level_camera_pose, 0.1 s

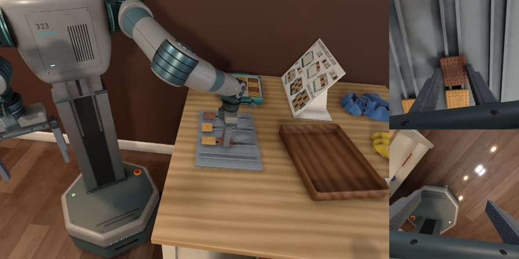R -391 510 450, 0 100 0, -88 0 -47, 128. L 159 741 826, 0 100 0, 0 0 -100, 47. Base. Camera 774, 2 64 77, 100 -3 0
R402628363500600500412500453128 L540685456500600500500500400047 B500500500

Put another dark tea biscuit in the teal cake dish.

L540679458500600501499501400044
